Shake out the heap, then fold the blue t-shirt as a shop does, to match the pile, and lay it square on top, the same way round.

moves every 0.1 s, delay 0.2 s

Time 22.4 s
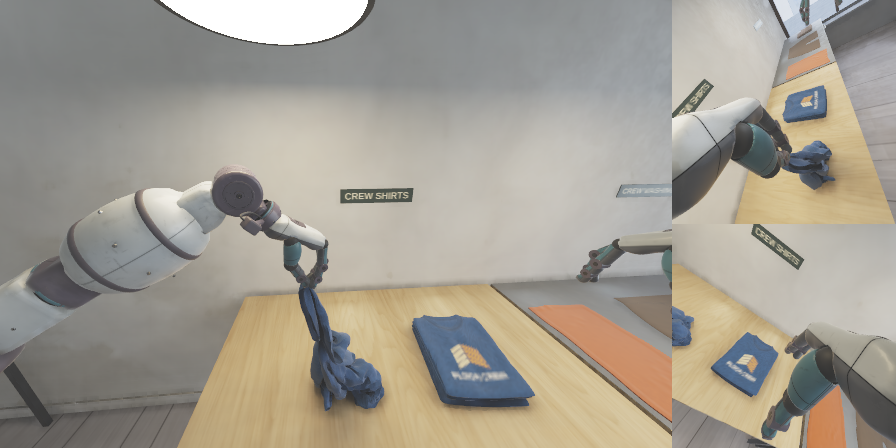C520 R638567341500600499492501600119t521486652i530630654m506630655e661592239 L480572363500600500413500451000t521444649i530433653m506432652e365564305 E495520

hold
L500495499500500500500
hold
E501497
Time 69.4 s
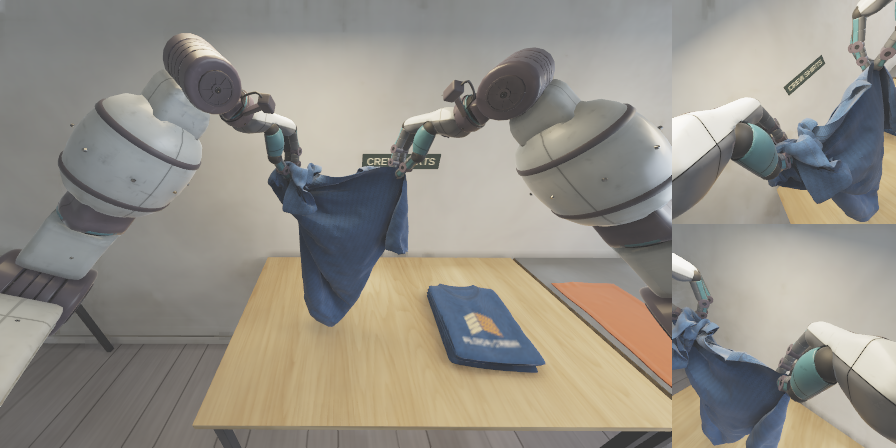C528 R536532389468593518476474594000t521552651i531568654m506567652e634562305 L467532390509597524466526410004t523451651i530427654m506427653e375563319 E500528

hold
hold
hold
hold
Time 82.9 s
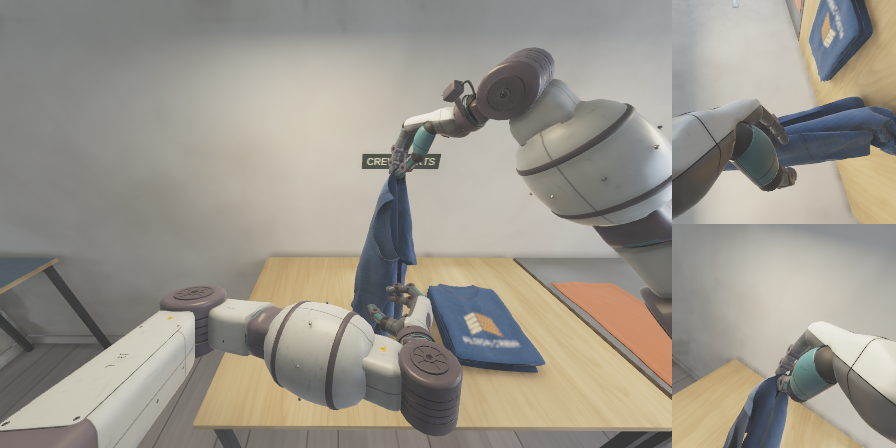C528 R537532389468593518476474594000t521552651i531568655m506567652e634562305 L531607353449532580417507445045t522474653i530410655m506409654e428592331 E500528

L524515504508501511500t499500500i501500500e528506500
L523514503507501510500e524514495
L514509501504501506500e513512495
L504502501
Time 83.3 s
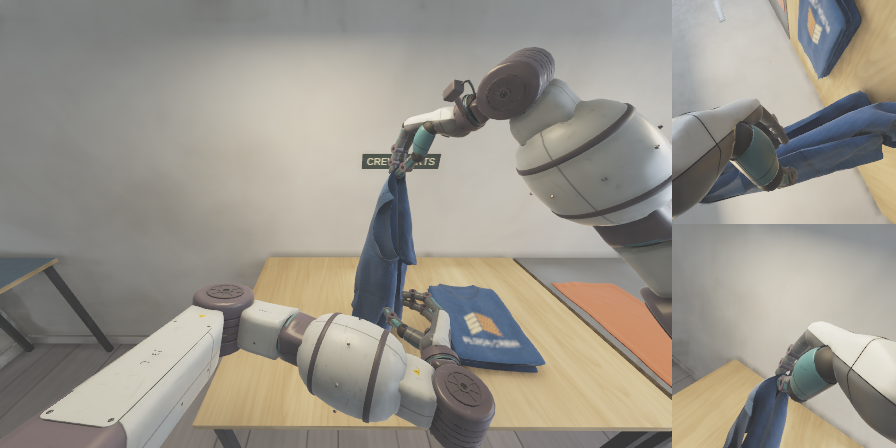C528 R536532389469593518476474594000t521552651i531568655m506567652e634562305 L540612354446517583416501445045t521475653i530410655m506410654e441595331 E500528

L499500500
hold
hold
hold
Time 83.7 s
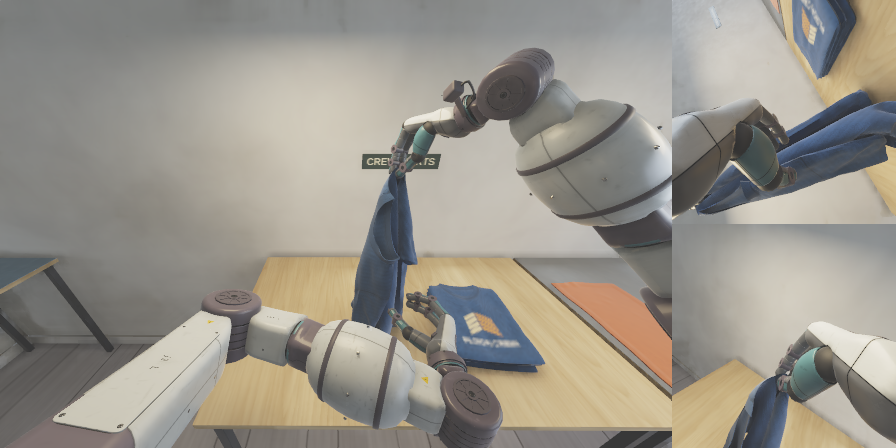C528 R537532389468593518476474594000t521552651i531568655m506567652e634562305 L541613355447515583416500446045t521474653i530410655m506410654e442596331 E500528

L502500500
L502500500
hold
hold
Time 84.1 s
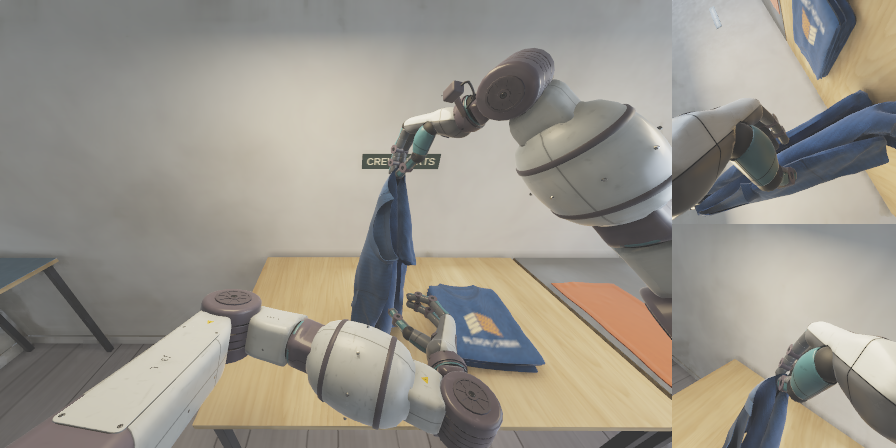C528 R537532389468593518476474594000t521552651i531568655m506567652e634562305 L542613355447515583416500446045t521474653i530410655m506410654e442596331 E500528

hold
hold
hold
hold
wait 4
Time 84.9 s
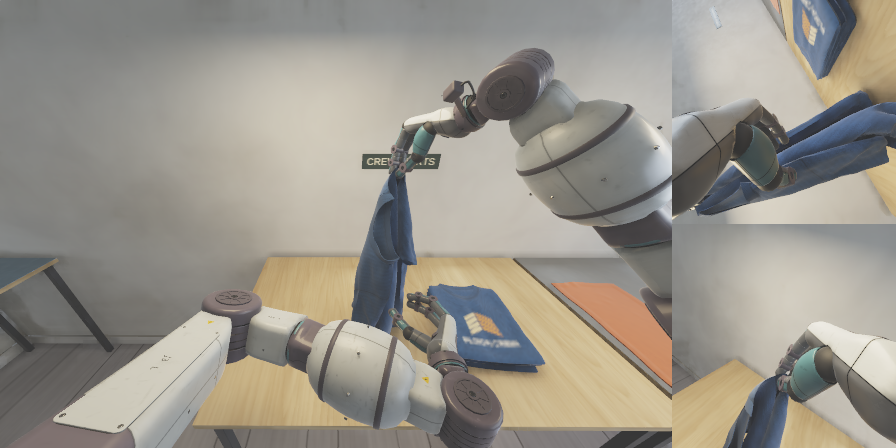C528 R537532389468593518476474594000t521552651i531568655m506567652e634562305 L541613355447515583416500446045t521474653i530410655m506410654e442596331 E500528

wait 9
L496500505t500499500i500501500m500501500e494504498
L493500509t500496500i500504500m500504500e489507497
L491500510t500495500i500505500m500505500
L491500510t500495500i500505500m500505500
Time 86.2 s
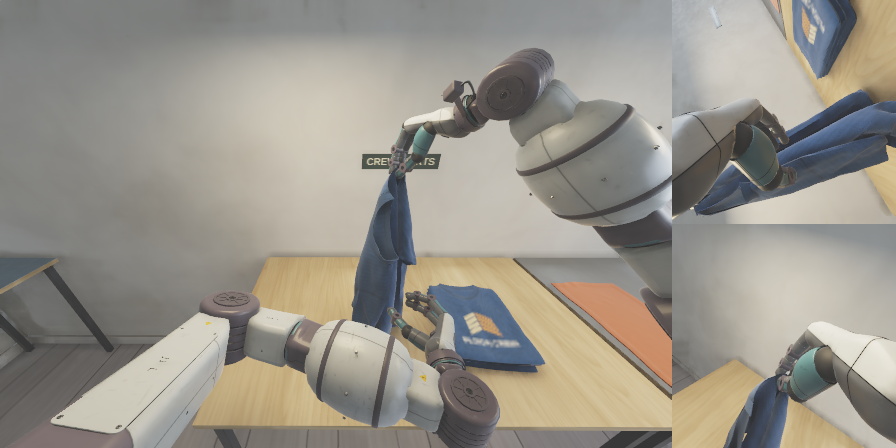C528 R537532389468593518476474594000t521552651i531568655m506567652e634562305 L540613357446515583416500446043t521473653i530411655m506411654e440597330 E500528

L491500510t500496500i500504500m500504500
L492501510t500496499i500503499m500501500
L492501510t500499500i500501500m500501500
L493502510i500501500
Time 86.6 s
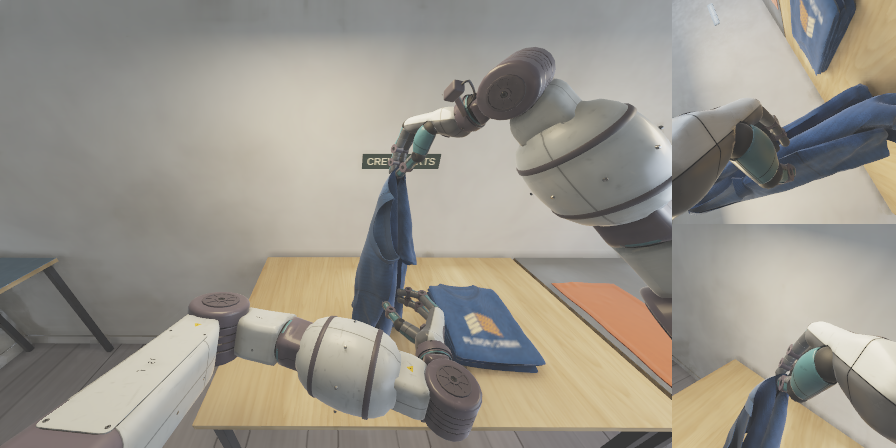C528 R537532389468593518476474594000t521552651i531568655m506567652e634562305 L536613362447515583416500446030t521467653i530417654m506416654e435597330 E500528

L493502510t500497500i500503500m500502500
L492502510t500499500i500501500m500501500
L491502510t500497500i500501500
L491502509t500501500i500499500
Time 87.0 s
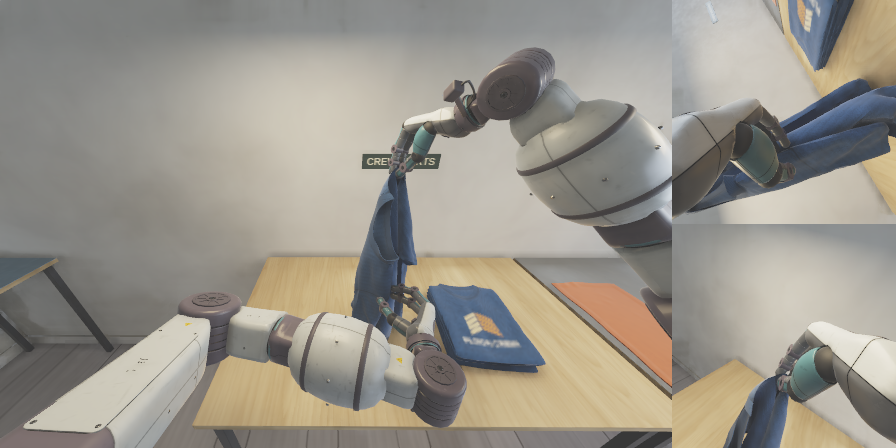C528 R537532389468593518476474594000t521552651i531568655m506567652e634562305 L533614365446515583416500446028t521466653i530419654m506417654e430596329 E500528

L491502509e489495500
L491502508t500501500e490495500
L495501505
hold
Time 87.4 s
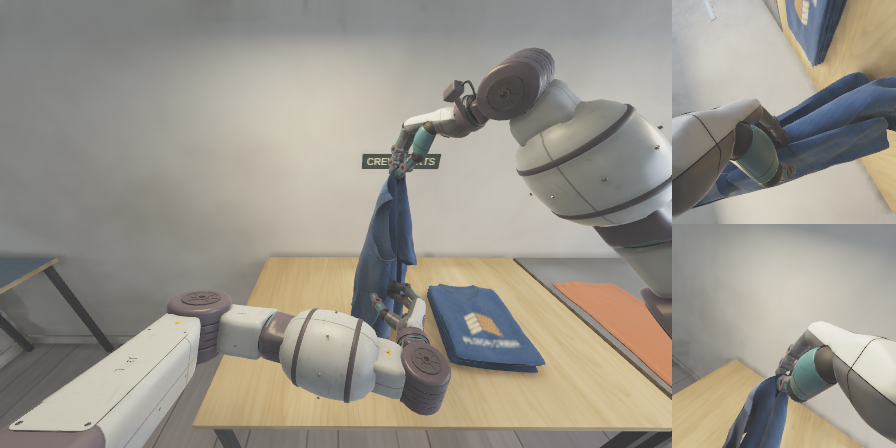C528 R537532389468593518476474593000t521552651i531568655m506567652e634562305 L529614370447515583416500446029t521466653i530418654m506417654e426595330 E500528

hold
Lt500499500i500501500m500501500
Li499500500m500500501
Lt500494499i500503500m500502500
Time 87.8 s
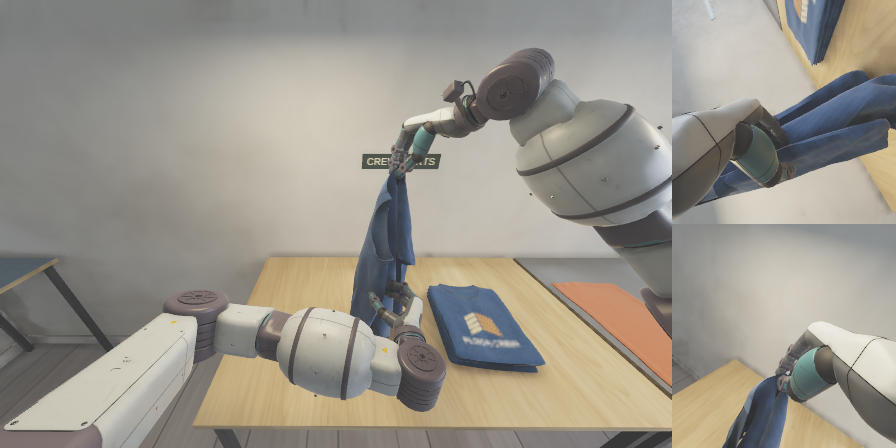C528 R537532389468593518476474594000t521552651i531568655m506567652e634562305 L529615370447515583416500446028t521466653i530418654m506418654e425595329 E500528

Lt500499500i500501500m500501500
Lt500499500m500502499
Lt501493499i500505499m500504499
Lt500501500i500501500m500501500
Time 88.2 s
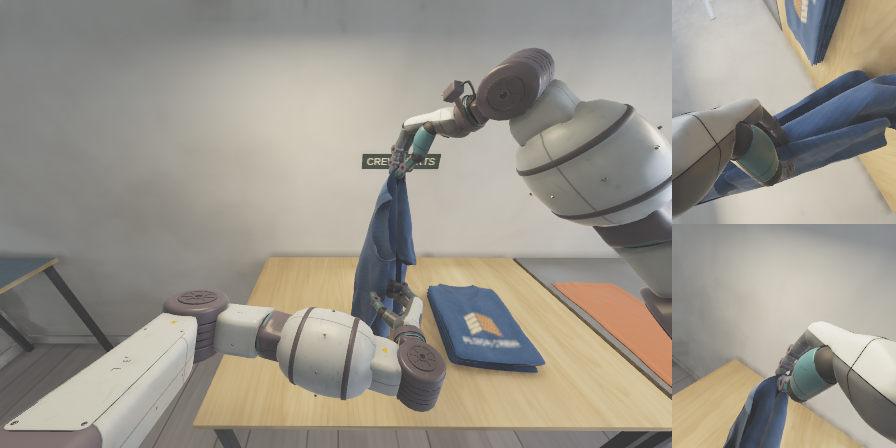C528 R537532389468593518476474594000t521552651i531568655m506567652e634562305 L529615370447515583416500446024t521464653i530420654m506419654e425595329 E500528

Lt500499500i500501500
Lt500496499i500503499m500501499
Lt501491498i500505499m500503499
Lt501490497i500506498m500504499
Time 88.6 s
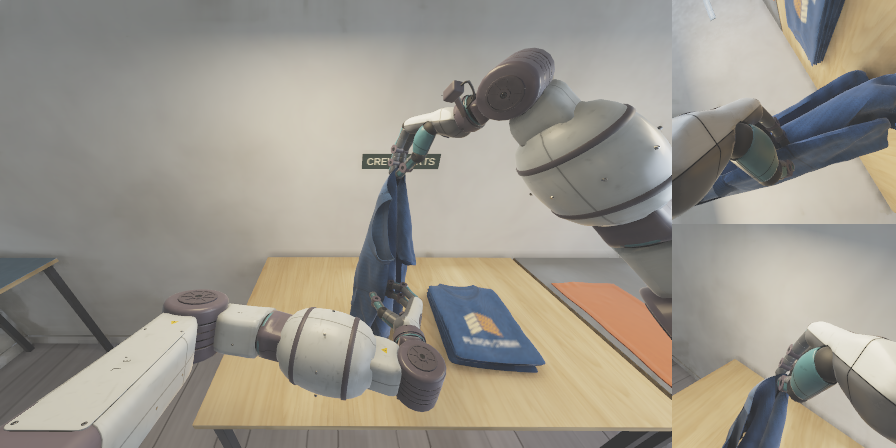C528 R537532389468593518476474594000t521552651i531568655m506567652e634562305 L529615370447515583416500446017t522459652i530423654m506421654e425595329 E500528

Lt501485495i499509497m500506498
Lt501485495i499510497m500506498
Lt501487496i500509498
Lt501488496i500509497m500503499
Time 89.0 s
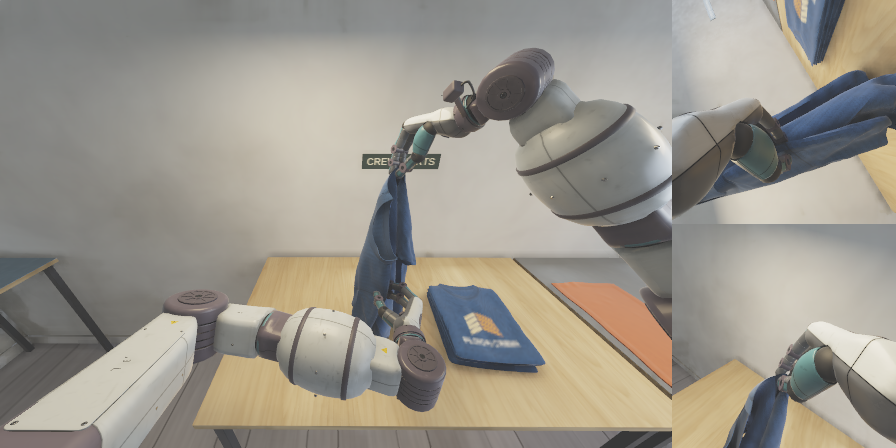C528 R537532389468593518476474594000t521552651i531568655m506567652e634562305 L529615370447515583416500446000t522449649i529429652m506428652e425595329 E500528

Lt502487496i500510497m500503500
Lt502487495i499511496m500504500
Lt502487495i500512496
Lt502486495i500513496m500504499
Li500514496
Lt502485494i499514495m501504499
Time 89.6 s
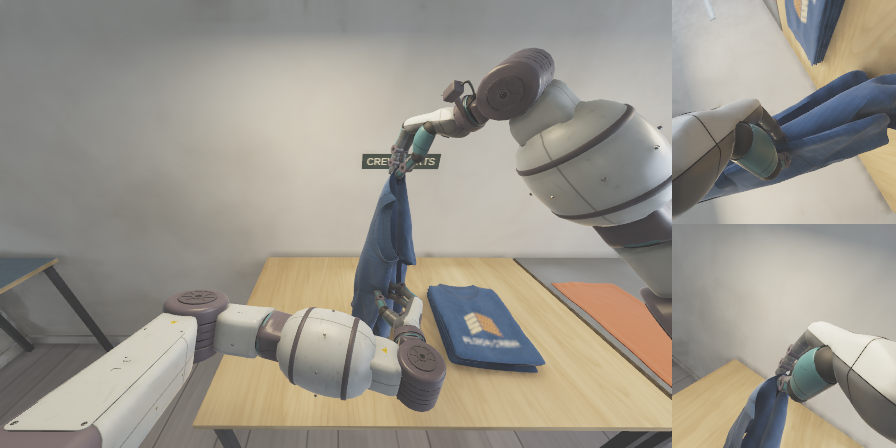C528 R537532389468593518476474594000t521552651i531568655m506567652e634562305 L529615370447515583416500446000t522448650i530429653m506431652e425595329 E500528

Lt502484494i499515495
Lm501504499
hold
Lt502483493i499515494m500504498
Lt502482493m500504498
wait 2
Li500516494
hold
Lm500505499
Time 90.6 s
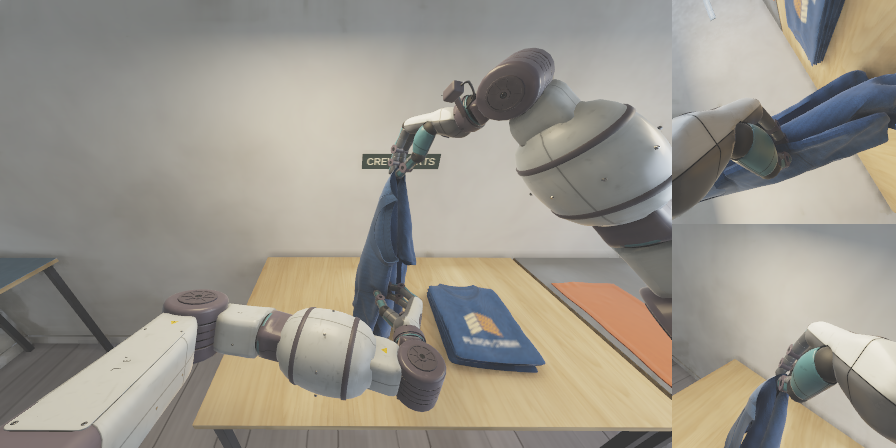C528 R537532389468593518476474594000t521552651i531568655m506567652e634562305 L529615370447515583416500446000t522448651i531430654m506433653e425595329 E500528

hold
Li498516494m500505498
Lt502481493
hold
Li499517493m500505498
hold
Lt503481492
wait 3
R499498502500498499500 L499496498499501499500
R499497505501497499500 L499492495498502498500
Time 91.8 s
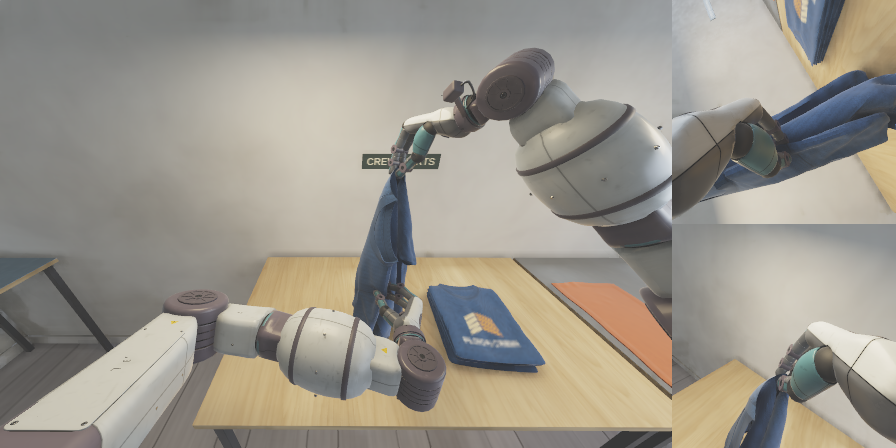C528 R537532389468593518476474594000t521552651i531568655m506567652e634562305 L529615370447515583416500446000t522448651i530429655m505433653e425595329 E500528

R499496506501497499500 L499490495497503498500
R499497507501497499500 L499490494497503498500
R498496507502497499500 L500488494497503498500
R499496507502496498500 L500488494497503498500
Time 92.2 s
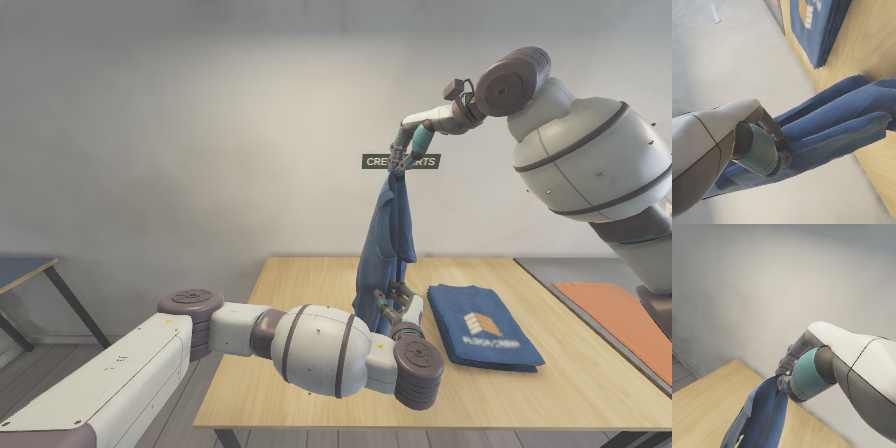C528 R536531392469594518471473592000t521552651i531568655m506567652e633561307 L528610367451520585413501450000t522448651i530429655m505433653e422594329 E500528

R500495508502496498500 L499488494497503498500e494493502
R499495509502496498500 L499487493496503498500e493492502
R498495509502496498500 L499484493496503497500e492493501
R498494509502495498500 L499483493496504497500e491493501
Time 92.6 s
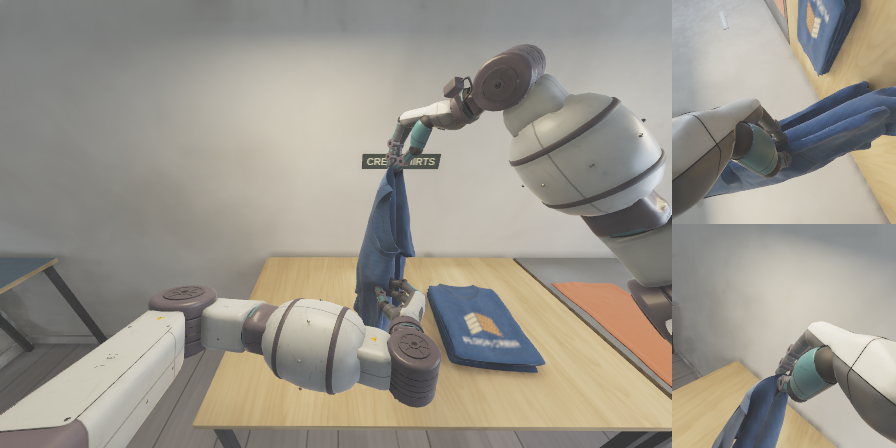C528 R536529395471594519465472589000t521552651i531568655m506567652e631560309 L528606365455525586411500454000t522448651i530429655m505433653e419591330 E500528

R498495511502494498500 L498482492495505497500e490493501
R498495512502494498500 L498482492495505497500e490493500
R498493513503494498500 L498479492495505496500e490492500
R498492513503494498500 L499477492495505496500e489490500
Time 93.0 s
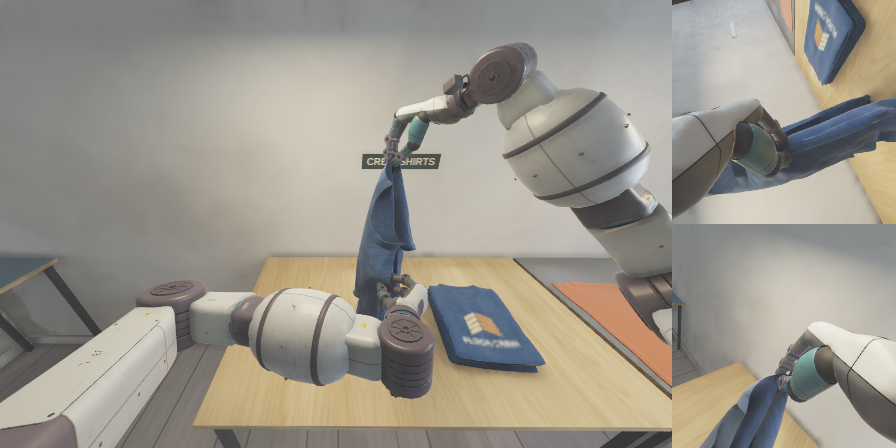C528 R535527400473594519457471585000t521552651i531568655m506567652e627559312 L528598361463533586408502460000t522448651i530429655m505433653e415588330 E500528

R498494513503494497500 L498477493494505496500e488490500
R498493514504493497500 L498475494493506495500e487488501
R497494515504492497500 L497474494493506495500
R497494516503492497500 L497473495493507495500
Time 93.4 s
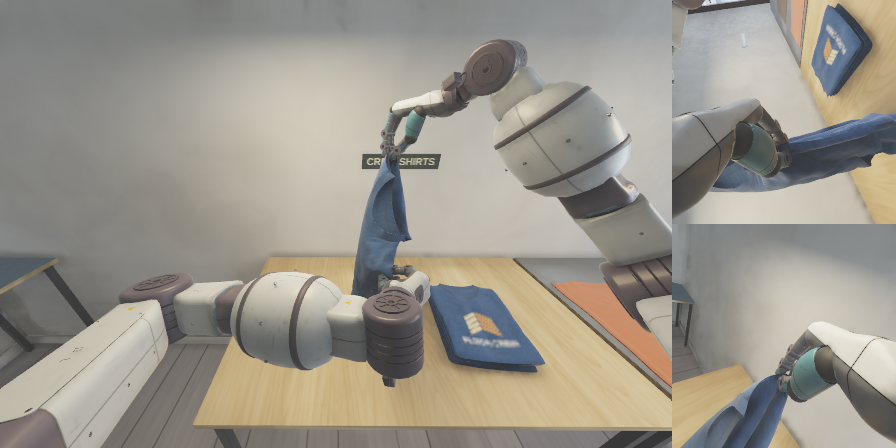C528 R534524407475595521445468578000t521552651i531568655m506567652e623557316 L528587358474545585405505468000t522448651i530429655m505434653e410583331 E500528

R496491516504492497500 L497470497493507495500
R496493516504492496500 L497470498493507495500
R496494516503492496500 L497470499493507495500
R496493516503493497500 L497468500492507495500
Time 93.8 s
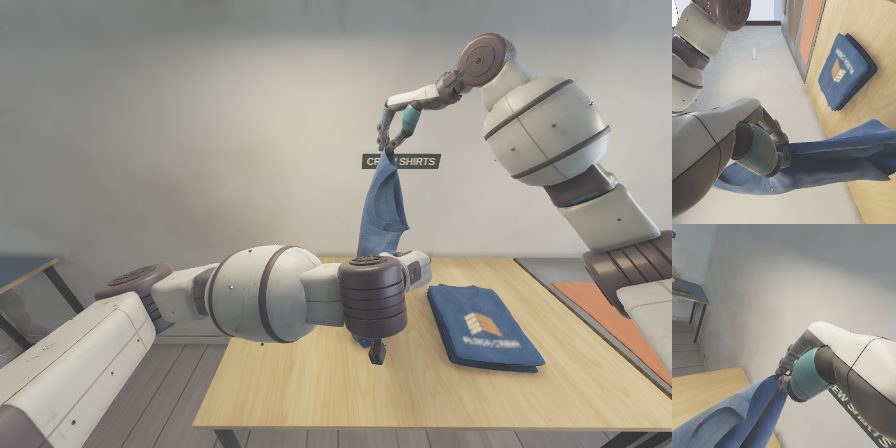C528 R533521414477595522434468568000t521552651i531568655m506567652e618554320 L527575356487555582403509478000t522448651i530429655m505434653e404578330 E500528

R496494517503494497500 L497468502492507495500e485481499
R496495517503494497500 L497469502493507495500e486481498
R496494516504493497500 L497468502493507495500
R496495515504493498500 L497468502493507495500
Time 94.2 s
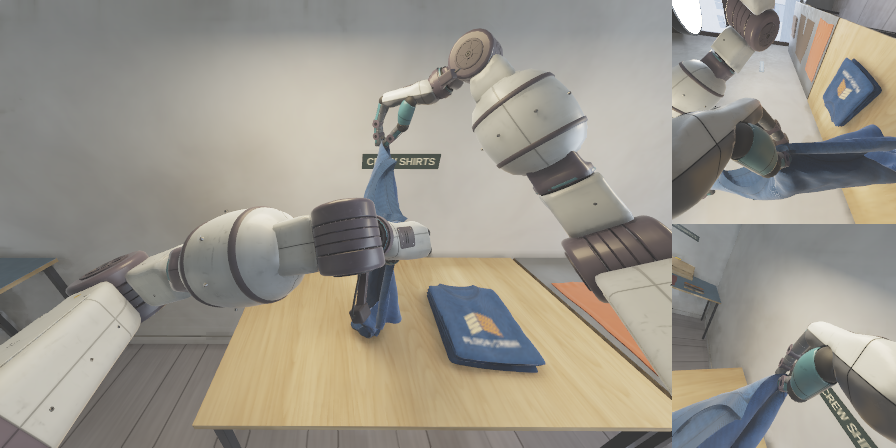C528 R531518421479595523427469561000t521552651i531568655m506567652e611550325 L527563356498564577402514486000t522448651i530429655m505434653e398570330 E500528

R496495515503494498500 L497469502493507495500
R496494515503494497500 L497470503493506495500
R496494515503494497500 L497471504493506495500
R496496514502495497500 L498472504494506496500
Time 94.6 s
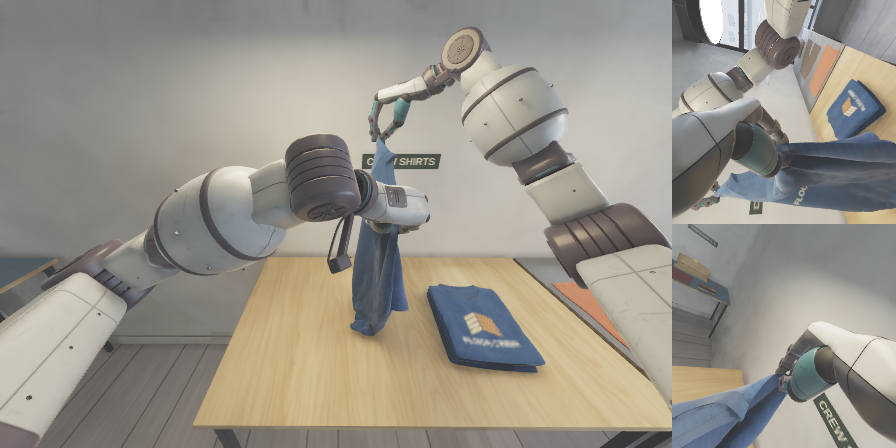C528 R529516428480595526420469551000t521552651i531568655m506567652e604546329 L526549356510571569402520494000t522448651i530429655m505434653e394564329 E500528

R496496513502495498500 L498472503494506496500
R497496512503495498500 L498473503494505496500
R497497511503495498500 L498476504495505496500
R497497510503496498500 L498477504496505496500
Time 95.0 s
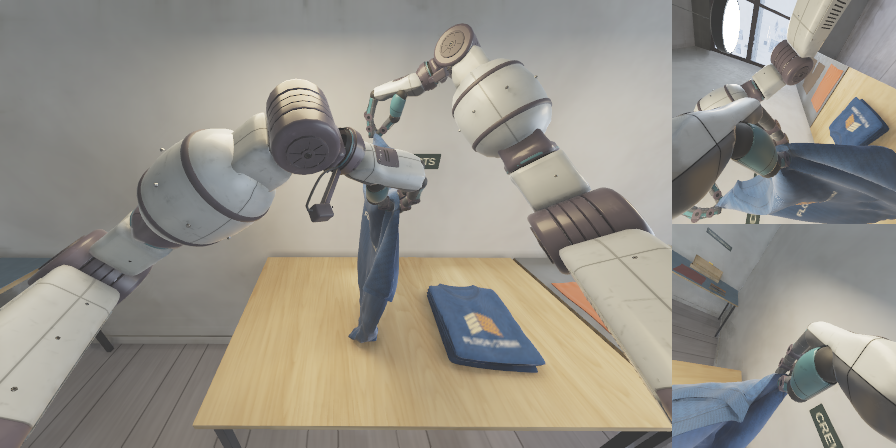C528 R528514434481594527415470543000t521553651i531568655m506567652e598541332 L525537357520577561403525500000t522448651i530429655m506434653e393560329 E500528

R497498510502496498500 L498478504495504497500
R497498509502496498500 L498480504495504497500
R498497509502497498500 L498481504496504497500
R498498508502497498500 L499483504497503497500
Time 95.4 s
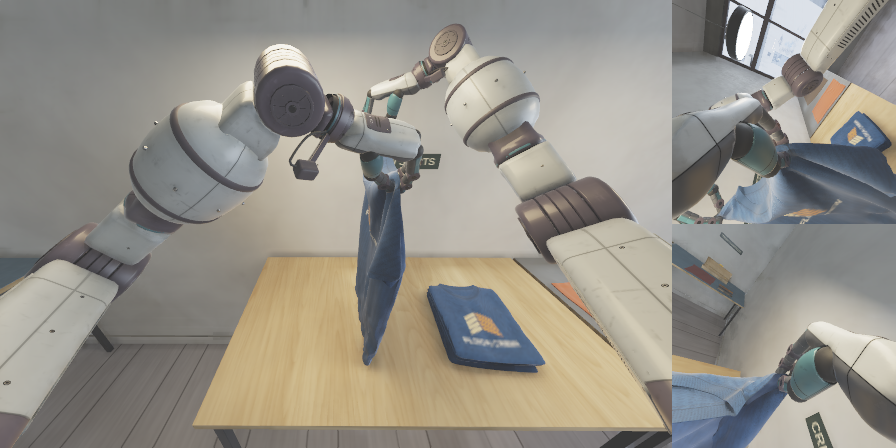C528 R527513439482594529411472536000t521553651i531568655m506567652e592537334 L525527359529580553405531506000t522448651i530429655m506434653e393557330 E500528

R498498507501497498500 L499483503497503498500
R498498506501497499500 L499485503497503498500
R497498506502497499500 L499486503498503498500
R498499506 L499487504497502498500
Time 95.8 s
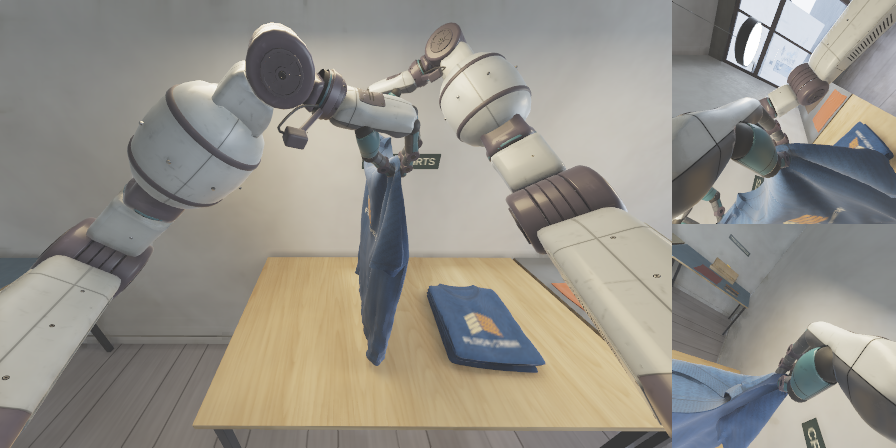C528 R526512441482594529409473532000t521553651i531568655m506567652e588533335 L525520360534581548406534508000t522448651i530429655m506434653e395555331 E500528

R498498505501498499500 L499487504497502498500
R498498505501498499500 L499488503498502498500
R499499503501499499500 L499493501
hold
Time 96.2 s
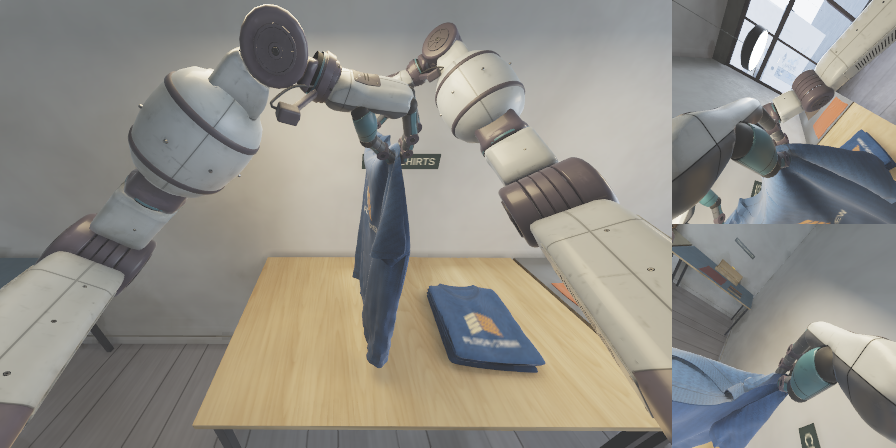C528 R525512444483594530408474528000t521553651i531568655m506567652e584531336 L524514361538582544408537510000t522448651i530429655m506434653e396553332 E500528

hold
hold
hold
hold
